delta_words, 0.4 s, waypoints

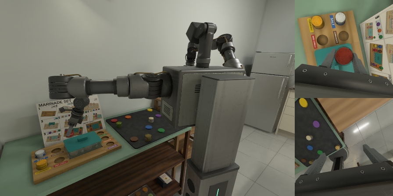R 377 223 1309, 0 100 0, 95 0 31, 110. L -467 482 802, -42 90 -11, -25 0 97, 49. Base. Camera 1402, 1 30 95, 100 -3 0

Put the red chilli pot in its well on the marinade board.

R right 0 L left 15 down 3 near 106 ccw 11 close 12
